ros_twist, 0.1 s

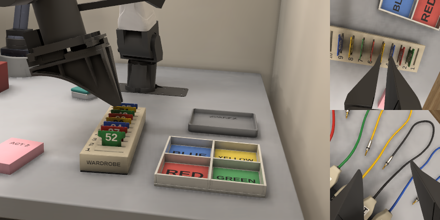R 319 -318 854, 53 23 -81, 76 -56 34, 75. L 393 329 821, 3 30 -95, 99 10 6, 13. Camera 949 472 984, -95 -13 -30, -15 99 4

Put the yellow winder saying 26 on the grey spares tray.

right_twist: {linear: {x: 0.000, y: 0.000, z: 0.000}, angular: {x: 0.00, y: 0.00, z: 0.00}}
right_gripper: {position: 0.075}
left_twist: {linear: {x: -0.001, y: -0.001, z: -0.021}, angular: {x: 0.04, y: 0.09, z: -0.04}}
left_gripper: {position: 0.013}
